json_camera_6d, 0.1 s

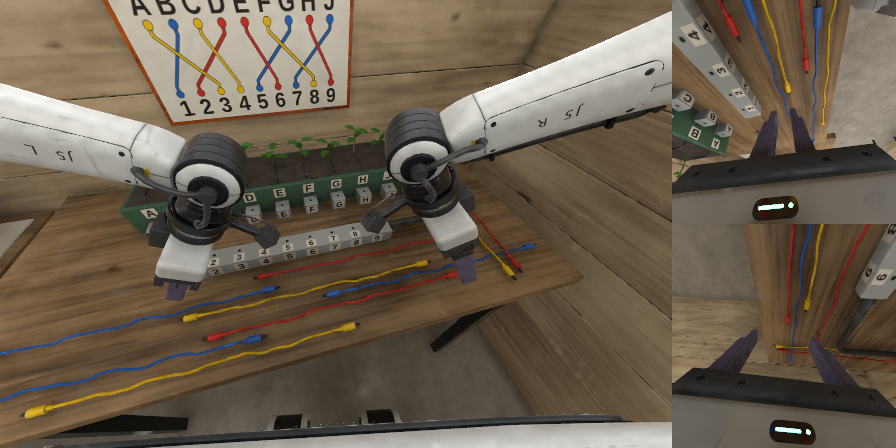R 217 51 417, 52 52 68, -14 -74 66, 96. L -268 104 381, -55 62 57, 14 74 -66, 23. Base. Camera 463, 0 -67 -74
{"right": {"position": [0.217, 0.051, 0.417], "rotation": [-0.845, 0.440, 0.304, -0.144, -0.735, 0.662], "gripper": 0.096}, "left": {"position": [-0.268, 0.104, 0.381], "rotation": [0.826, 0.279, 0.490, 0.143, 0.737, -0.660], "gripper": 0.023}, "base": [0.000, 0.000, 0.000]}

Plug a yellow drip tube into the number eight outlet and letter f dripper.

{"right": {"position": [0.203, 0.047, 0.456], "rotation": [-0.843, 0.474, 0.254, -0.213, -0.728, 0.652], "gripper": 0.056}, "left": {"position": [-0.278, 0.131, 0.394], "rotation": [0.807, 0.256, 0.532, 0.203, 0.726, -0.657], "gripper": 0.023}, "base": [0.000, 0.000, 0.000]}
